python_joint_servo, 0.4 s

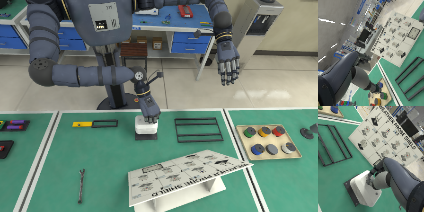R joints 76 13 -94 89 40 -73 79, 572 47 154, 0 0 -100, 99 13 0, 0, tips 14 37 125, 17 57 126, 6 44 77, -9 40 68, -21 39 62. L joints 109 74 -108 105 77 -34 0, 610 347 347, 42 10 -90, -77 56 -30, 92, tips 15 6 124, 21 -101 125, 4 -100 126, -12 -101 122, -27 -97 106. Torso joints 767. Camera 900 -137 763, -50 32 -80, 45 89 8
right.servo_j([1.335, 0.220, -1.637, 1.560, 0.704, -1.275, 1.371])
right.gripper.move(0.000)
right.move_thumb(0.014, 0.037, 0.125)
right.move_index(0.017, 0.057, 0.126)
right.move_middle(0.006, 0.044, 0.077)
right.move_ring(-0.009, 0.040, 0.068)
right.move_little(-0.021, 0.039, 0.062)
left.servo_j([1.906, 1.289, -1.882, 1.827, 1.343, -0.593, 0.006])
left.gripper.move(0.092)
left.move_thumb(0.015, 0.006, 0.124)
left.move_index(0.021, -0.101, 0.125)
left.move_middle(0.004, -0.100, 0.126)
left.move_ring(-0.012, -0.101, 0.122)
left.move_little(-0.027, -0.097, 0.106)
torso.move(0.767)

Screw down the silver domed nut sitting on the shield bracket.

right.servo_j([1.335, 0.221, -1.637, 1.561, 0.704, -1.275, 1.371])
right.gripper.move(0.006)
right.move_thumb(0.016, 0.031, 0.124)
right.move_index(0.016, 0.061, 0.126)
right.move_ring(-0.009, 0.040, 0.067)
right.move_little(-0.021, 0.039, 0.061)
left.gripper.move(0.091)
left.move_ring(-0.012, -0.100, 0.121)
left.move_little(-0.028, -0.100, 0.105)
